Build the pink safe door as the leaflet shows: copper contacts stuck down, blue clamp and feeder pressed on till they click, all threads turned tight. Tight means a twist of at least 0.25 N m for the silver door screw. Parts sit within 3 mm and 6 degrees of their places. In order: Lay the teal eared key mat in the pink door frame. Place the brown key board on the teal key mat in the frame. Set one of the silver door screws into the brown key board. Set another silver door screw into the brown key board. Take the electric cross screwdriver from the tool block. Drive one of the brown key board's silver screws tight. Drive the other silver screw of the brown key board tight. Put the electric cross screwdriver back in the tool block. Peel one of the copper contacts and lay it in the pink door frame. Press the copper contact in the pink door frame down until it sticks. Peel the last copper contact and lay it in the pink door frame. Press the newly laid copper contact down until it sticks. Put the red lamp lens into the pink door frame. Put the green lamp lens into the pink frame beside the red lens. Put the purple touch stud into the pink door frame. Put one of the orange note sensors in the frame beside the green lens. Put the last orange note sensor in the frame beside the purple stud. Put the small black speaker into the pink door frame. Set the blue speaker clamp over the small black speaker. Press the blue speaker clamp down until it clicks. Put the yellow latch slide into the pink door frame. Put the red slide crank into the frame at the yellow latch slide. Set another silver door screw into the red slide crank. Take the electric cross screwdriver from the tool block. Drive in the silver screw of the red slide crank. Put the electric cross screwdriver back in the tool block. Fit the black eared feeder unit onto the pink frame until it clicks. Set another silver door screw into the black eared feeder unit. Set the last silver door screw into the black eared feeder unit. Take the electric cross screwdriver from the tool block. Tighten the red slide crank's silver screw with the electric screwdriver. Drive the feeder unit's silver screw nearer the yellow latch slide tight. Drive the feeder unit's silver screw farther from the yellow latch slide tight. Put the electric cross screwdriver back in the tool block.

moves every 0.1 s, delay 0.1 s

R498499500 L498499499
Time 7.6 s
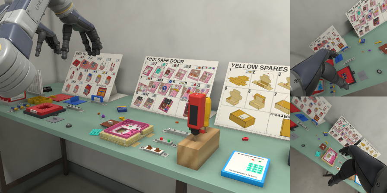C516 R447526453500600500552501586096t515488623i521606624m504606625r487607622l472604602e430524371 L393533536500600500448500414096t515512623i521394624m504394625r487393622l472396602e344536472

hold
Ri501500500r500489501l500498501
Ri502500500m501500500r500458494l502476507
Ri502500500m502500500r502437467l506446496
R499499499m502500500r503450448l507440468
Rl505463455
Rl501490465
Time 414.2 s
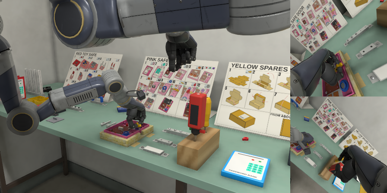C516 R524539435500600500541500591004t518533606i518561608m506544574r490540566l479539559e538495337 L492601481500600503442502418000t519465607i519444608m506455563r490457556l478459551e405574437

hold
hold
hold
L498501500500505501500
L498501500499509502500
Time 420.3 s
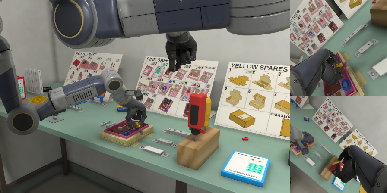C516 R524539435500600500541500591004t518533606i518561608m506544574r490540566l479539559e538495337 L492601482498600502435501424000t518465606i519444608m506455563r490457556l478459551e404574438

L499497499
L499498499
hold
hold
hold
L498494500
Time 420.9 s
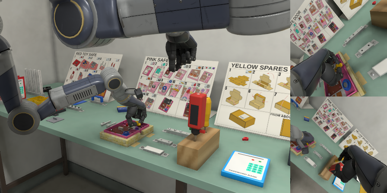C516 R524539435500600500541500591004t518533606i518561608m506544574r490540566l479539559e538495337 L492600481498600502435501424000t518465606i519444608m506455563r490457556l478459551e405574438

L497489501
L489487503501499501500
L479490504502498503500
L470495506503497504500
L465500508504497504500
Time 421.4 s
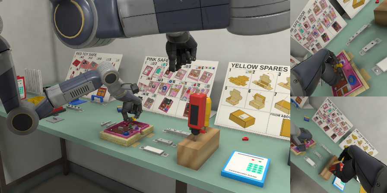C516 R524539435500600500541500591004t518533606i518561608m506544574r490540566l479539559e538495337 L484595483495600505438501422000t518465606i519444608m506455563r490457556l478459551e402575437

L463503508504497504500
L463503508504497504500
L464502508504497505500
L464502508504497505500
L464503508504497504500
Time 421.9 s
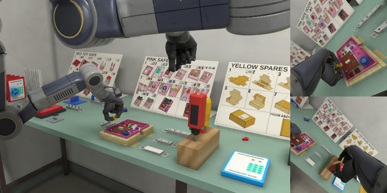C516 R524539435500600500541500591004t518533606i518561608m506544574r490540566l479539559e538495337 L464597488486598512442502419000t518465606i519444608m506455563r490457556l478459551e389577433

L464503508505497504500
L465504508505496505500
L468506507504497504500
L477513505502498503500
L486519503501499502500
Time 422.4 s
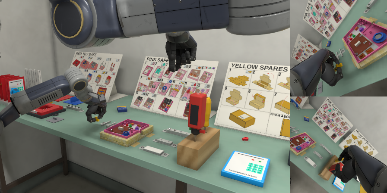C516 R523539435500600500541500591004t518533606i518561608m506544574r490540566l479539559e538495337 L447601493478596518446504416000t518465606i519444608m506455563r490457556l478459551e378576427

L494521501501499501500
L498520500
L500516499
L499512499
L499507499
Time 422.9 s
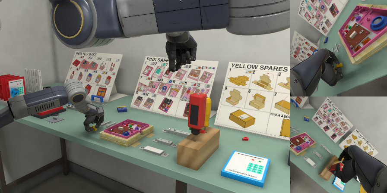C516 R524539435500600500541500591004t518533606i518561608m506544574r490540566l479539559e538495337 L446610493478596519447504415000t518465606i519444608m506455563r490457556l478459551e375576426

L499505500
L499504500
L498504500
hold
L499501500
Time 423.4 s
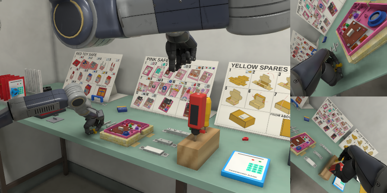C516 R524539435500600500541500591004t518533606i518561608m506544574r490540566l479539559e538495337 L446612493478596519447504415000t518465606i519444608m506455563r490457556l478459551e374576425

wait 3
L499500499
L499501499
hold
hold
Lt500497498i500503498
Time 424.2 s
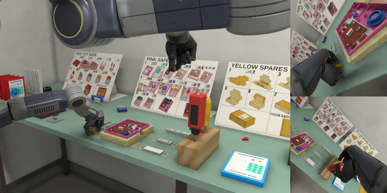C516 R524539435500600500541500591004t518533606i518561608m506544574r490540566l479539559e538495337 L446613493478596519447504415000t518465606i519444608m506455563r490457556l478459551e374576425

Lt501500500i500501500
Lt500502500i500499500
Lt500503501i500497500
Lt500504501i500495500
Lt500504501
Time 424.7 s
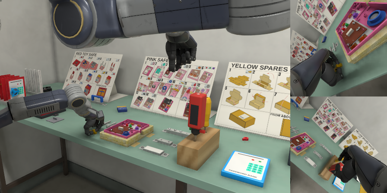C516 R524539435500600500541500591004t518533606i518561608m506544574r490540566l479539559e538495337 L446613493478596519447504415003t518467606i519442608m506455563r490457556l478459551e374576425

Lt500504501
Lt500504500
hold
hold
hold
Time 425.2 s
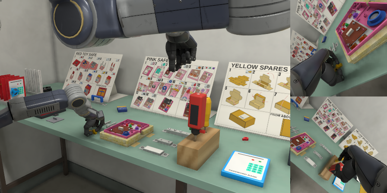C516 R524539435500600500541500591004t518533606i518561608m506544574r490540566l479539559e538495337 L446613493478596519447504415010t517472606i518439608m506455563r490457556l478459551e374576425

L499500500
hold
Li499499500
L499501500
hold
Lt500498501i499498500m500501511r500502510l501502508
Lt500498500i500501500
Lt501496499i501504498m500500506r500501505l500501505
L499500501t500498500i500499500m500500502r500500502l500500502
L499497500m500500502l500500502
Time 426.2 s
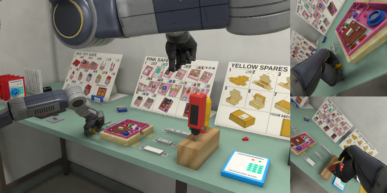C516 R524539435500600500541500591004t518533606i518561608m506544574r490540566l479539559e538495337 L446613493478596519447504415005t517469605i518440607m506457572r490459564l479461558e374576425

L499494500500500499500t500500501m500500502r500500502
L499491500
L497490500497501497500
L497488501493502493500
L496488503490502489500
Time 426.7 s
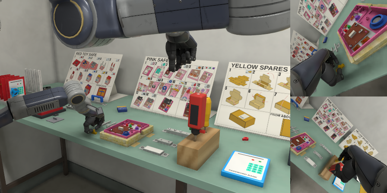C516 R524539435500600500541500591004t518533606i518561608m506544574r490540566l479539559e538495337 L446609493481597516446503416007t517469606i518437608m506457574r490459566l479461560e374576425

L495488504489503487500
L496490503490503489500
L497492501494502492500
L499495500497501496500
L499499500
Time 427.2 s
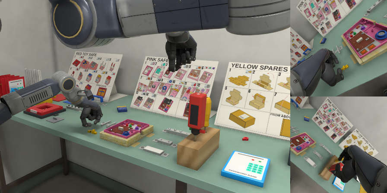C516 R524539435500600500541500591004t518533606i518561608m506544574r490540566l479539559e538495337 L445604494500600500442500418007t517469606i518437608m506457574r490459566l479461560e374576423

hold
L499500500
hold
hold
L502503496500498499500
L505507494500496499500
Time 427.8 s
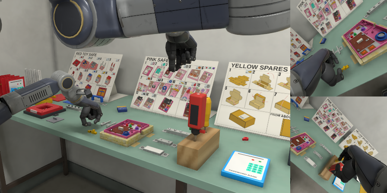C516 R524539435500600499541500591004t518533606i518561608m506544574r490540566l479539559e538495337 L446605493500600500444500417007t517469606i518437608m506457574r490459566l479461560e374576423

L503511495
L500513498500499500500
L499510500
L499505500
L499502500
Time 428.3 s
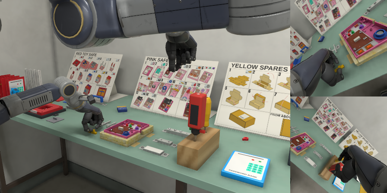C516 R524539435500600499541500591004t518533606i518561608m506544574r490540566l479539559e538495337 L447610492500600500446500416007t517469606i518437608m506457574r490459566l479461560e373575422

hold
hold
L499501500
L499502500
L499502500
L499502499
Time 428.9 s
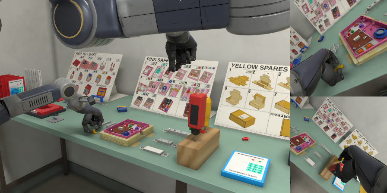C516 R524539435500600500541500591004t518533606i518561608m506544574r490540566l479539559e538495337 L447611493500600500446500416007t517469606i518437608m506457574r490459566l479461560e373575422

hold
hold
hold
Lt500495500i500505500
hold
Li501505500
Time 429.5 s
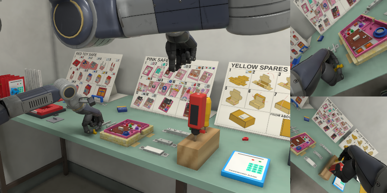C516 R524539435500600500541500591004t518533606i518561608m506544574r490540566l479539559e538495337 L447611492500600500446500416002t517465606i518440608m506457574r490459566l479461560e373575422

Li501505500
Lt500503500i500501500
Lt500501498i500502498m500500499r500500499l500500499
L499500500t501497497i501504497m500500497r500500497l500500497
Lt501494497i501505497l501500497
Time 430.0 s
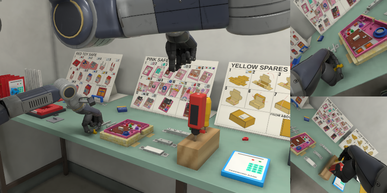C516 R524539435500600500541500591004t518533606i518561608m506544574r490540566l479539559e538495337 L447611492500600500446500416000t518465605i519444607m506457572r490459564l479461558e373575422

Lt501495498m500500497r500500497
Lt501494498i501506498m500500497r500500497l501499498
Lt500494498m500500497l500500498
Lm500500497r500500497l500500498
Li501507497m500500497r500500497l500500498
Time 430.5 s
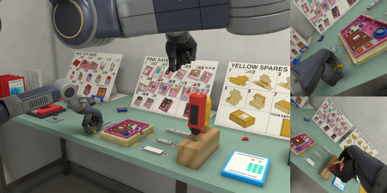C516 R524539435500600500541500591004t518533606i518561608m506544574r490540566l479539559e538495337 L447611492500600500446500416000t517465606i519444608m506456568r490460561l479460555e373575422

hold
L499499500t501493497m500500497r500499497l500499498
hold
L499498500
L499497500i501507496m500499498r499499499l500499498
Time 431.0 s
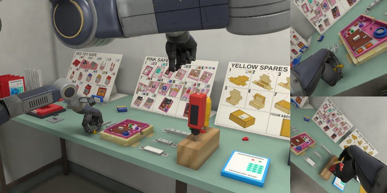C516 R524539435500600500541500591004t518533606i518561608m506544574r490540566l479539559e538495337 L447611493500600500446500416000t517465606i519444608m507456564r490459557l479459552e373575422

L499496500
L500493499
L501488499
L503481498500501500500
L507474498500502500500
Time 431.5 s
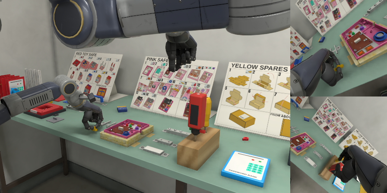C516 R524539435500600500541500591004t518533606i518561608m506544574r490540566l479539559e538495337 L448605492501600500445500416000t517465606i519444608m507455563r490458556l478458551e374576423

L513473496500502500500
L520476494500502500500
L526484493
L531492492
L534498492
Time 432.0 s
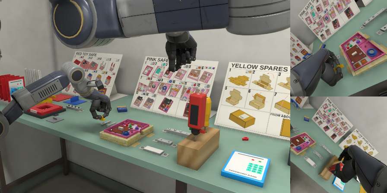C516 R524539435500600499541500591004t518533606i518561608m506544574r490540566l479539559e538495337 L462595489500600500443500418000t517465606i519444608m507455563r490458556l478458551e385577430

L535499491
L534499491
L534499491e526497507
L534500491
L533500491
